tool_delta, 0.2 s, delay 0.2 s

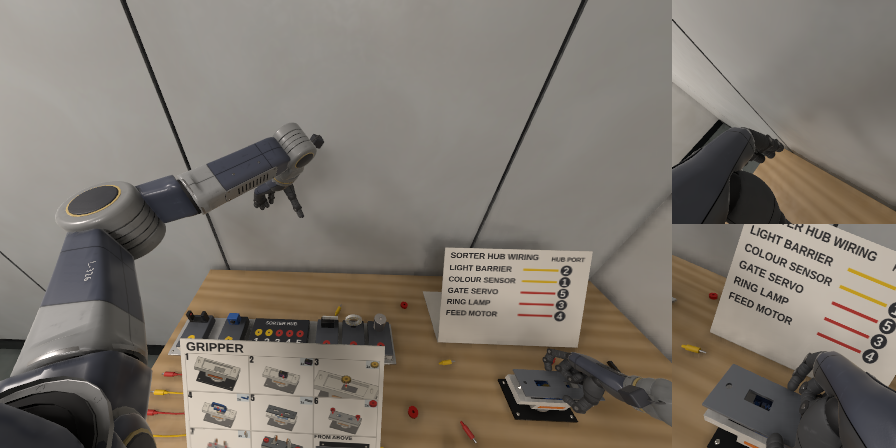R 517 651 227, -32 95 1, 4 1 100, 33, tips 16 14 110, 16 79 110, 6 45 63, -10 43 56, -22 42 51. L -144 372 563, 11 99 11, 83 -3 -56, 96, tips 15 12 123, 21 -106 124, 4 -106 125, -13 -107 122, -28 -104 102. Base. Camera 756, 0 61 79, 100 0 0

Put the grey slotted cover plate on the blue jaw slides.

R499501504499499500485t500507499i501493499m500500501r500500500l500500500 L500500500500500500500 B500500500
